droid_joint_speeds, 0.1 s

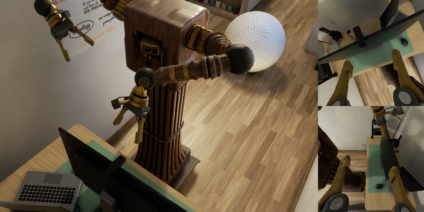R joints 149 47 38 109 -3 -49 119, 430 -119 1412, 2 81 -59, 97 -16 -19, 100. L joints 127 43 55 109 90 58 56, 536 211 1272, 43 -6 -90, -13 -99 0, 100. Torso joints 631. Camera 974 643 2035, -57 -39 -72, -60 80 3

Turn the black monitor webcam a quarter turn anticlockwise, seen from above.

[0.00, 0.00, 0.00, 0.00, 0.00, 0.00, 0.00, 0.00, 0.00, 0.00, 0.00, 0.00, 0.00, 0.00, 0.00, 0.00, 0.000]
